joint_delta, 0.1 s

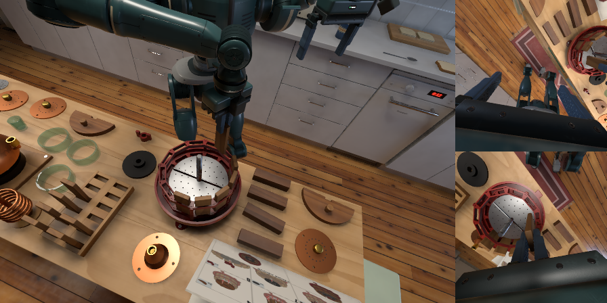R joints 113 31 -107 103 -71 81 46, 435 -104 251, 0 -1 -100, -38 93 -1, 11. L joints 134 40 -104 104 -54 97 -117, 386 158 405, 0 0 -100, 0 -100 0, 110. Torso joints 421. Base. Camera 784 -262 653, -53 28 -80, 33 94 11

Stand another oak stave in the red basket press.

R488467496486494479531489 L500499501500501500501500
